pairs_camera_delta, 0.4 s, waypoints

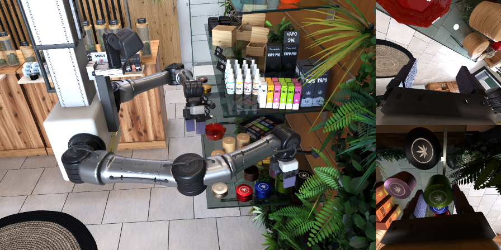R 340 183 1121, 17 81 57, 19 54 -82, 57. L 33 21 1367, 7 99 13, 43 9 -90, 86. Camera 869, -6 -83 -56

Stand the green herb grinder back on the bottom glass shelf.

R: position x=+6 y=+18 z=+13 rotation rx=-0.4 ry=-0.8 rz=+0.6 grip=-10 | L: position x=+0 y=-2 z=+8 rotation rx=+13.1 ry=+11.0 rz=+2.7
